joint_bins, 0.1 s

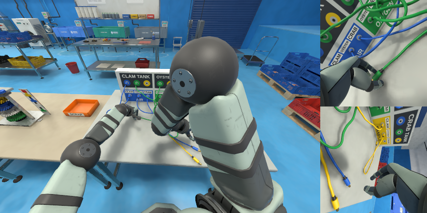R joints 152 -9 13 135 51 -28 46, 319 -326 905, -49 -29 -82, 47 -88 4, 11, tips 13 23 105, 12 56 105, 5 37 62, -9 33 56. L joints 95 -19 49 30 29 -18 -54, 667 -119 815, 9 -2 -100, -79 61 -8, 14, tips 12 -21 105, 12 -57 105, 5 -37 62, -8 -34 55. Torso joints 629. Base. Head -27 41. Camera 130 -39 1370, 67 -34 -66, -45 -89 0

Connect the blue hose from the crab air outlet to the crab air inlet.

128 128 128 128 128 128 128 35 128 128 128 128 128 128 128 128 128 128 128 128 126 125 125 121 127 124 128 39 128 127 127 128 128 128 128 128 128 128 128 128 128 128 128 128 128 128
